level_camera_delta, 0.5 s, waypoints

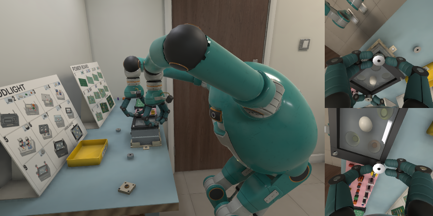R -133 278 828, -1 100 0, -90 0 -43, 25, tips 0 -22 129, 12 20 131, -12 20 131. L -35 278 705, 0 100 0, -67 0 -75, 24, tips 0 21 130, 12 -20 131, -12 -20 131. Base. Camera 365, -1 28 96, 100 3 0

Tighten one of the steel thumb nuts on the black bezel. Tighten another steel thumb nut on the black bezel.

R500500500500428500501t500500500i500499500m500500500 L501499500500428500499t500501500i500500500m500500500 B499500500
